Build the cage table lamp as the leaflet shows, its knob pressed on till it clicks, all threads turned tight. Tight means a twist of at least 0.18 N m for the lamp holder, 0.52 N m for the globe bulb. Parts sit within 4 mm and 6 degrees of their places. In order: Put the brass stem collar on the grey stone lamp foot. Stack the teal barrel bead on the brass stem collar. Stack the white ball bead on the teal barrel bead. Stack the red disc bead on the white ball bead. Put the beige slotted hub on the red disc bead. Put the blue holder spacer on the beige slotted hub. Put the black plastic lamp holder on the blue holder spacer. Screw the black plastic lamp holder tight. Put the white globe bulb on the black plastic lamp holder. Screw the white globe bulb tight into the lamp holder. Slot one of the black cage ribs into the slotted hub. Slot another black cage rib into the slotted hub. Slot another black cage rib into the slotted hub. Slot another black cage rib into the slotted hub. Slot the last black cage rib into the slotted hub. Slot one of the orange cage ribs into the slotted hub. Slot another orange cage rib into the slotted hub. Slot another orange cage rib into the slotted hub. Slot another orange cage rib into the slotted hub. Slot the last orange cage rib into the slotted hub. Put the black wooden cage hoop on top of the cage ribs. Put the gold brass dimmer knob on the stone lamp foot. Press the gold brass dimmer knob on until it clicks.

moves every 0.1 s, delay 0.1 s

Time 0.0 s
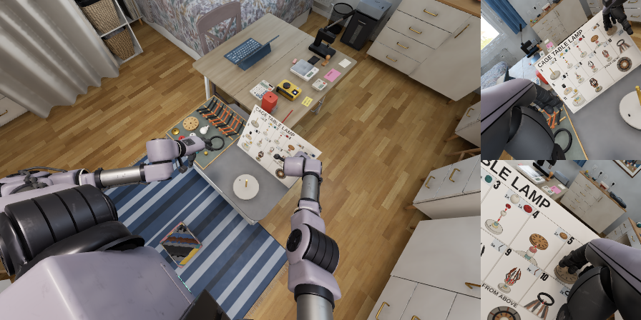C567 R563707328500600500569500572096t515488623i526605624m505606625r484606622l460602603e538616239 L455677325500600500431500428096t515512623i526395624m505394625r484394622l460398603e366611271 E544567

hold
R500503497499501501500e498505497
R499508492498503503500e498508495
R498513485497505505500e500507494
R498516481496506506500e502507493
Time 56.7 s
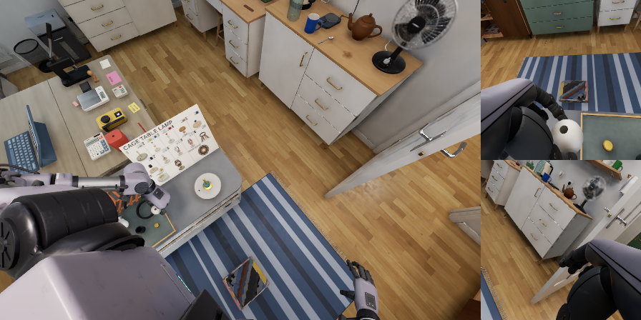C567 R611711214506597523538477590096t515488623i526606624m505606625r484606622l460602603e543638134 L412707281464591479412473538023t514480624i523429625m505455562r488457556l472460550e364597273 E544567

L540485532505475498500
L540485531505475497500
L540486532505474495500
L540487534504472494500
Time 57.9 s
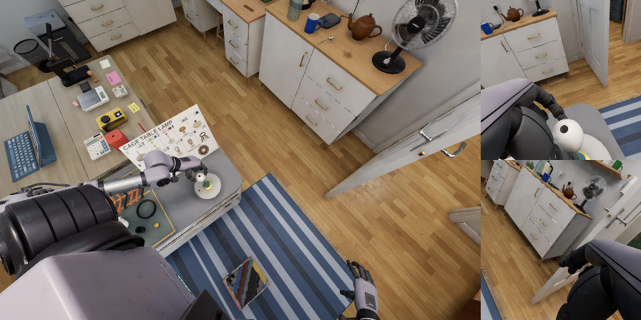C567 R611711214506597523538477590096t515488623i526606624m505606625r484606622l460602603e543638134 L456701316520594473429495430023t515480624i523429625m505455562r488457556l472460550e373615266 E544567

L501510501501498499500
hold
hold
hold
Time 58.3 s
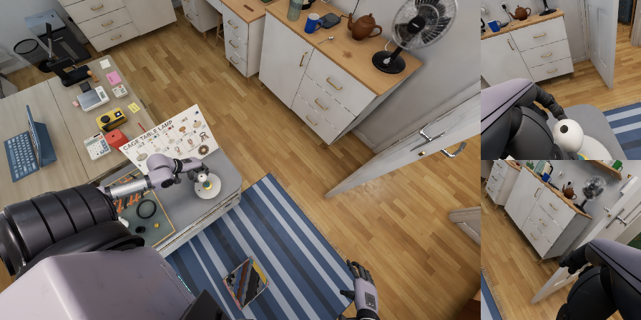C567 R611711214506597523538477590096t515488623i526606624m505606625r484606622l460602603e543638134 L457704316522594474431496428023t515480624i523429625m505455562r488457556l472460550e377621261 E544567

hold
L499502501
L499503502500500501500
L500503501
L500504501
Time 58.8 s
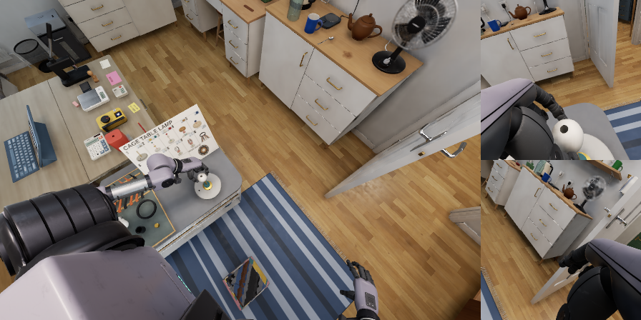C567 R611711214506597523538477590096t515488623i526606624m505606625r484606622l460602603e543638134 L457705317521594474431495428023t515480624i523429625m505455562r488457556l472460550e377621261 E544567

L499505501
L500504500
L500504500
L500505500t501485497i499514497
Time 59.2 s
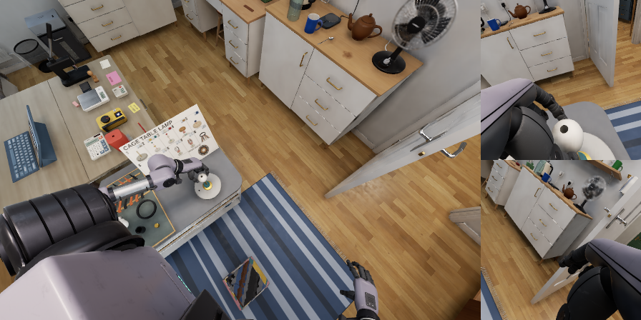C567 R611711214506597523538477590096t515488623i526606624m505606625r484606622l460602603e543638134 L457707317521594474431495428023t515480624i523429625m505455562r488457556l472460550e378623261 E544567

L500505500
L500505500
hold
hold
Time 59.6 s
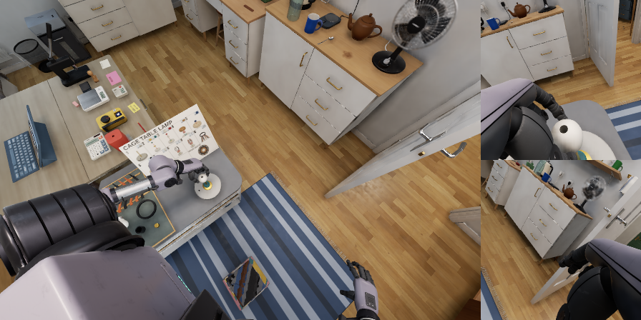C567 R611711214506597523538477590096t515488623i526606624m505606625r484606622l460602603e543638134 L457709317521594474431495428023t514480624i523429626m505455562r488457556l472460550e380624260 E544567

hold
L500509500
L500519500
L500528500
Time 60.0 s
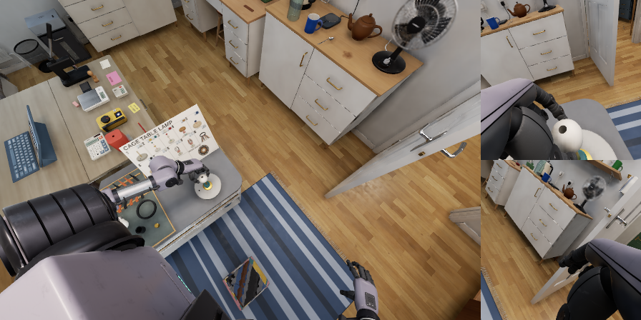C567 R611712214506597523538477590096t515488623i526606624m505606625r484606622l460602603e543638134 L457712317521594474431495428023t514480624i523429626m505455562r488457556l472460550e381625259 E544567

L500532500
L500532500
L500527500
L499519500
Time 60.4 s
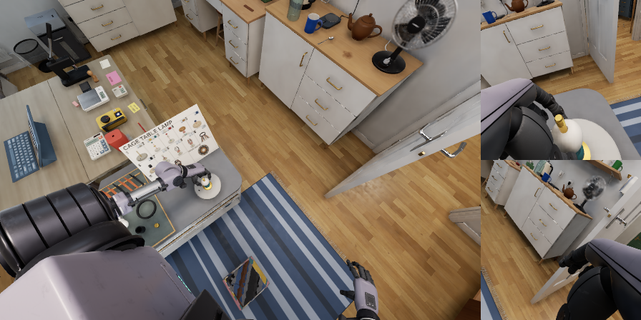C567 R611711214506597523538477590096t515488623i526606624m505606625r484606622l460602603e543638134 L457725317521594474431495428023t514480624i523429626m505455562r488457556l472460550e389633257 E544567

L499511500
L500505500
hold
hold
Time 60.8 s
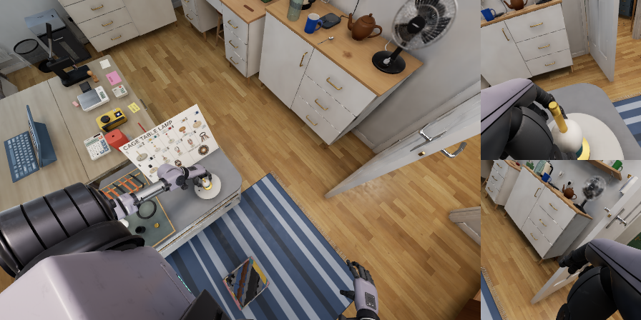C567 R611711214506597523538477590096t515488623i526606624m505606625r484606622l460602603e543638134 L457729317521594474431495428023t514480624i523429626m505455562r488457556l472460550e393636257 E544567

Lt503489498i499511497
Lt501496499i500504499
Lt500501500i500499500
hold
Lt500501500i500499500
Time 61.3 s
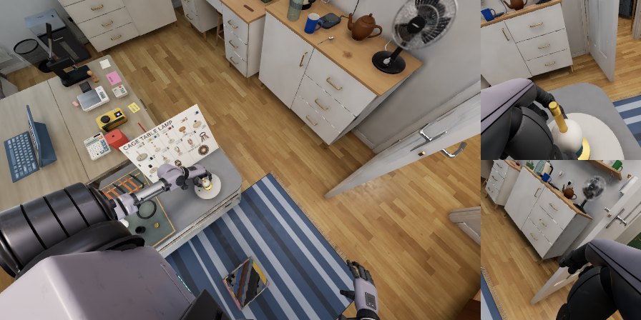C567 R611711214506597523538477590096t515488623i526606624m505606625r484606622l460602603e543638134 L456729317521594474431495428025t514481624i523427626m505455562r488457556l472460550e393636257 E544567

hold
Lt500503500i500497500
Lt500506500i501493500m500501503r500501503l500501503
Li501495500m500502507r500501505l501502505
L500500501t501502500m500502508r500501505l501503506
Lm500501507r500501505l500501505
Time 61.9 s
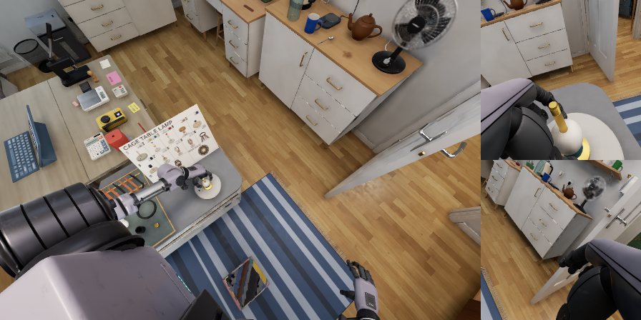C567 R611711214506597523538477590096t515488623i526606624m505606625r484606622l460602603e543638134 L456729317521594474431495428033t514486624i523421626m505456565r488457558l473461553e393636257 E544567

Lm500500505r500501505l500500504
Lr500502504
Lr500501503
L499499500m500500501
